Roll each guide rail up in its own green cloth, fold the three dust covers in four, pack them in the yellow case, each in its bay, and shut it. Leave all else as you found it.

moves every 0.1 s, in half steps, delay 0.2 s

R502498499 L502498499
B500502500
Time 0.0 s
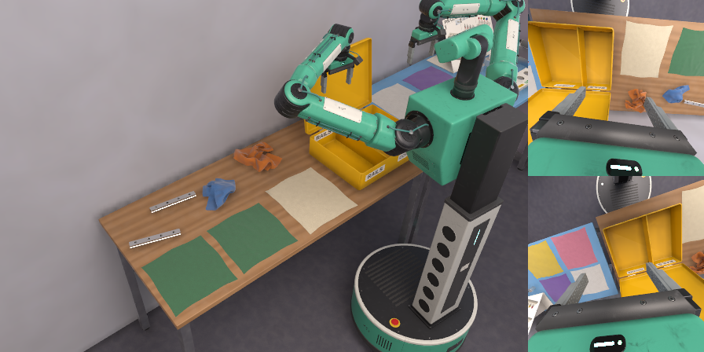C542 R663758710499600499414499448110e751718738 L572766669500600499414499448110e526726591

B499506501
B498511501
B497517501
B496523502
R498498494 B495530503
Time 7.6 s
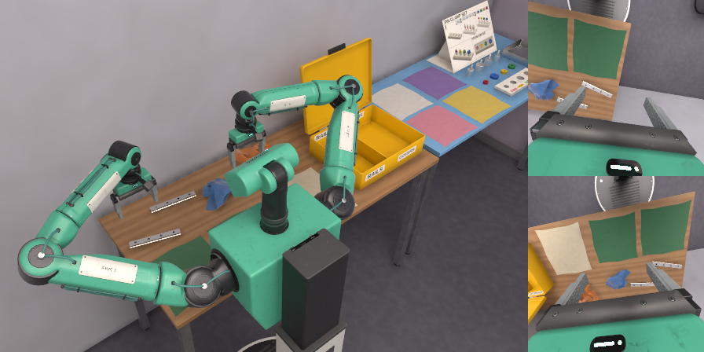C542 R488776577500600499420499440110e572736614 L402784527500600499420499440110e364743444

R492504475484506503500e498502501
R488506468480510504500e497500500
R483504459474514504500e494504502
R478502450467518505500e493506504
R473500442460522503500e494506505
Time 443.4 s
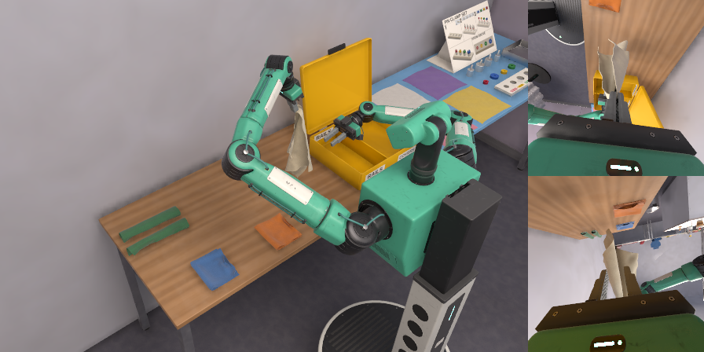C542 R567817652422525442560500420030e700809663 L529761625527594521440500580002e485738530

hold
hold
hold
hold
hold
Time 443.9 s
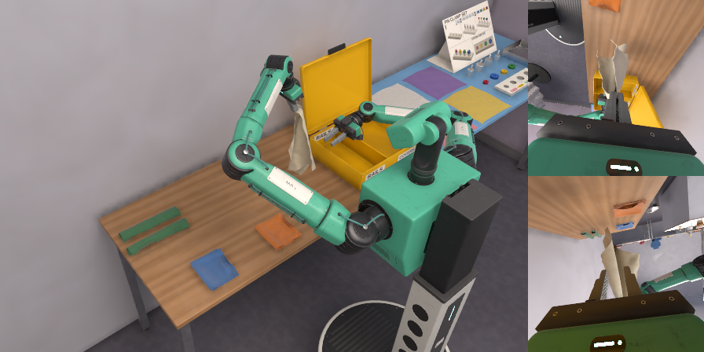C542 R567817652422525442560500420030e700809663 L529761625527594521440500580002e485738530

hold
hold
hold
hold
hold
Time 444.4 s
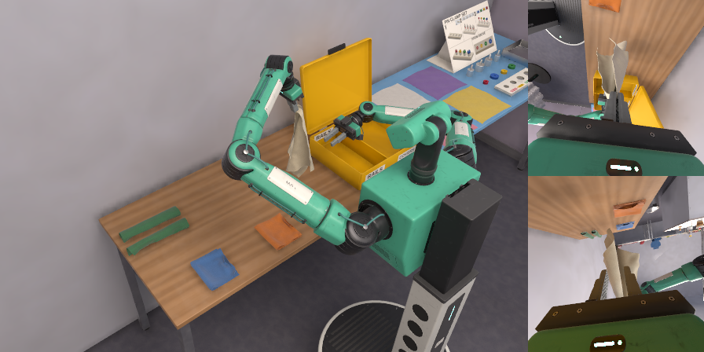C542 R567817652422525442560500420030e700809663 L529761625527594521440500580002e485738530

hold
hold
hold
hold
hold
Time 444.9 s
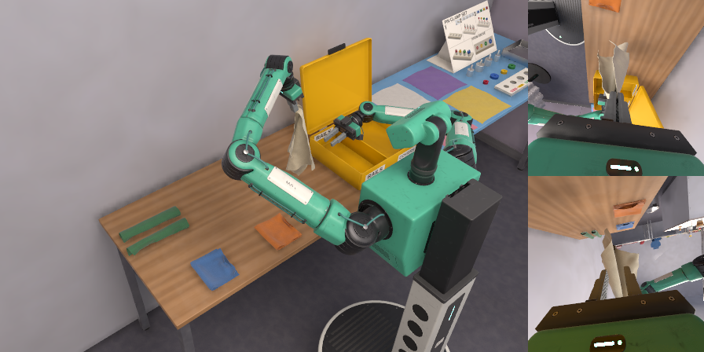C542 R567817652422525442560500420030e700809663 L529761625527594521440500580002e485738530

hold
hold
hold
hold
hold
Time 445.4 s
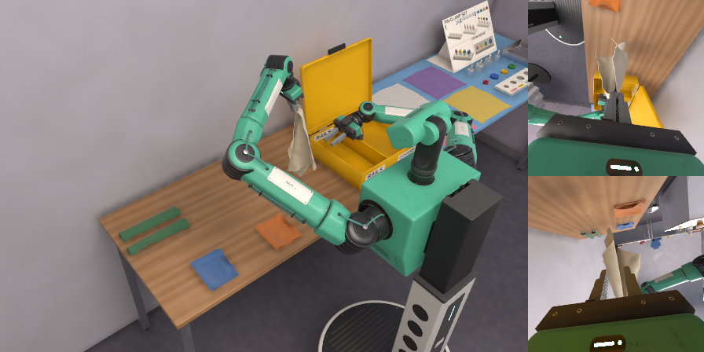C542 R567817652422525442560500420030e700809663 L529761625527594521440500580002e485738530

hold
hold
hold
hold
hold
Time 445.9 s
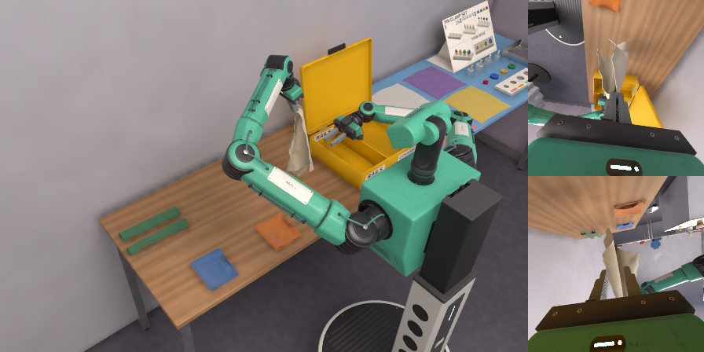C542 R567817652422525442560500420030e700809663 L529761625527594521440500580002e485738530

hold
hold
hold
hold
hold
hold
